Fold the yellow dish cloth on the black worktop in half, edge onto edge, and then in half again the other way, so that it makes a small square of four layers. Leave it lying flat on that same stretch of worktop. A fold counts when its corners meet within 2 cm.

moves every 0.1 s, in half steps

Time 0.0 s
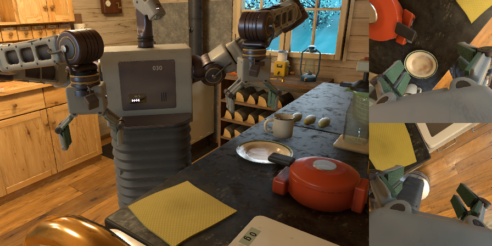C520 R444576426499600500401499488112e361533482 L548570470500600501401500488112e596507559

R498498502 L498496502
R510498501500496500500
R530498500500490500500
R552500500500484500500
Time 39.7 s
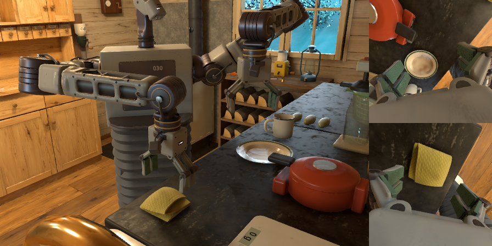C520 R487606431495600504421493561112e398542471 L548570470500600501401500488112e596507559

R502554498
R500544500
R500534500498500500500
R500526502500500500496
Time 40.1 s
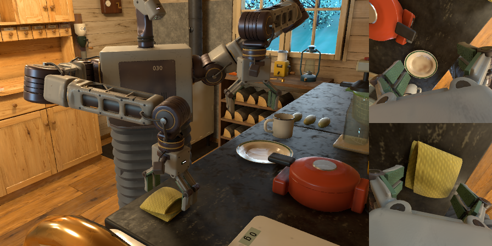C520 R488617430494600505421492561112e401547470 L548570470500600501401500488112e596507559

R500512502500500500500
R498500500500500502490
R498492500
R500490500502500502494
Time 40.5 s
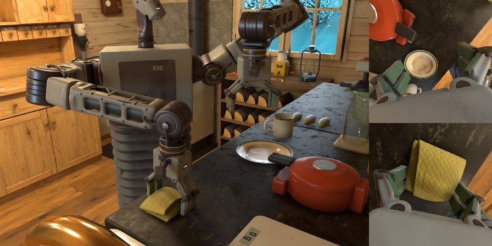C520 R488618430493600506421491561102e402548470 L548570470500600501401500488112e596507559

R502490500504500504500
R502492500504500506500
hold
hold
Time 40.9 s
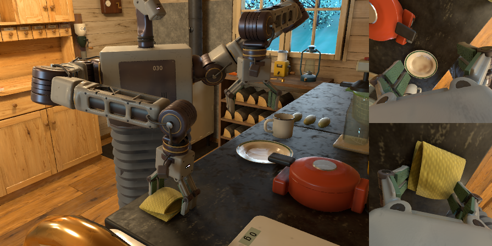C520 R489617429489599508421487560097e405548471 L548570470500600501401500488112e596507559

hold
hold
R494498506502500500508
R491500507500500500515
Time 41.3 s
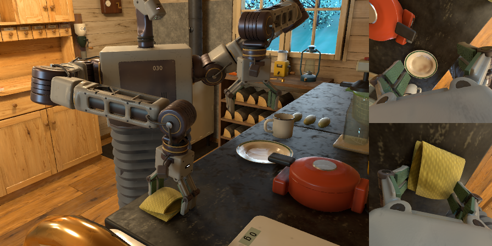C520 R489617430489599508422486560097e405548470 L548570470500600501401500488112e596507559

R489504507496500496500
R489506507495500492500
R492508505491500487500
R496508504489500485495
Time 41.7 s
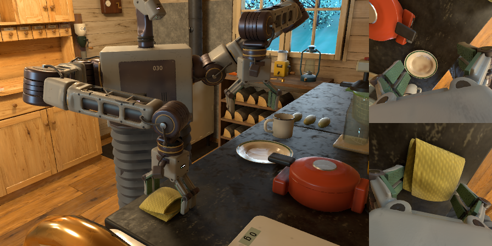C520 R487619431495600504421494561112e398548470 L548570470500600501401500488112e596507559

R500502502493500489500
R502494498496500496493
R504492498500500500500
R504494498502500502490
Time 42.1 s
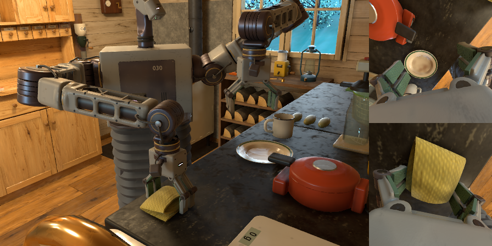C520 R488619430499600500421499561102e396548470 L548570470500600501401500488112e596507559

R502492498504500504500
R502492498504500504500
R502494500
hold
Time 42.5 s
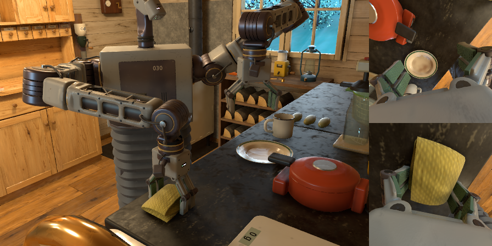C520 R489618430496600503421495561093e399548470 L548571470500600501401500488112e596507559

R498496502
hold
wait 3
R500498500
hold
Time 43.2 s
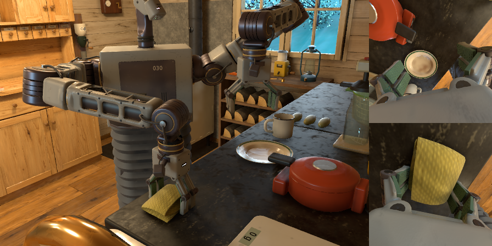C520 R489618430496600503421495561093e400548470 L548570470500600501401500488112e596507559

hold
hold
R496498504500500500507
R494500506498500498511
R494502506
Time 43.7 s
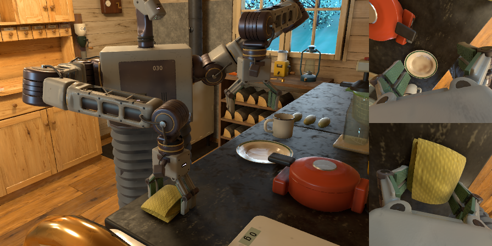C520 R489619430497600502421496561103e399548470 L548570470500600501401500488112e596507559

R494502504498500498505
R494502504
R494500506500500498504
Re502496500
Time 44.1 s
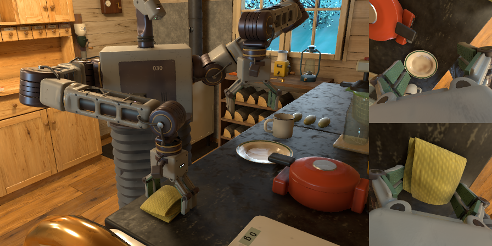C520 R488620430498600502421497561112e397549470 L548570470500600501401500488112e596507559

R498492502
R500480500498500500500
R500466502
R498452502
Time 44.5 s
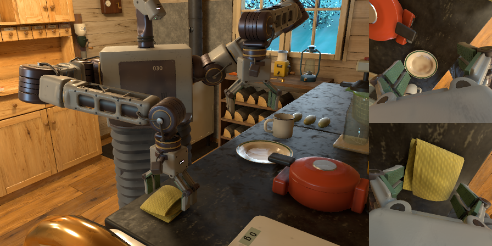C520 R488616430498600501421498561112e397546470 L548570470500600501401500488112e596507559

R498446502
R498464502
R498486502
hold
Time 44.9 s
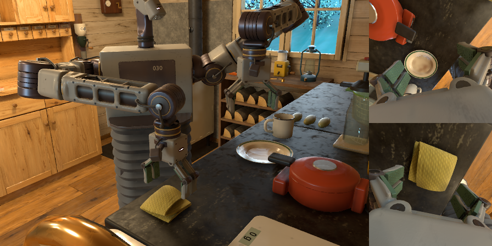C520 R488609430498600501421498561112e396543471 L548570470500600501401500488112e596507559

hold
hold
R494482496498500498481
R491468487498500496461
